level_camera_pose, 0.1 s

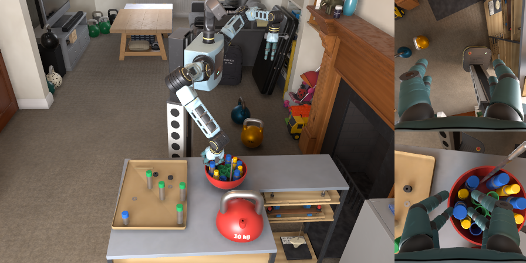R 89 1017 1266, -8 87 48, 98 0 18, 38, tips 19 -27 131, 19 27 131, -19 20 131, -19 -19 132. L 453 732 1933, 0 100 0, -30 0 -96, 112, tips 19 66 131, 19 -66 131, -19 -66 131, -19 66 131. Base. Camera 1158, 1 56 83, 100 -2 0
R522754566492587548598500518038t500500500i500500500m500500500r500500500 L613683733500600500470500404112t500500500i500500500m500500500r500500500 B500500500

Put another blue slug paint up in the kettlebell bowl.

R522759566492587548598500518037m500487496r500512496
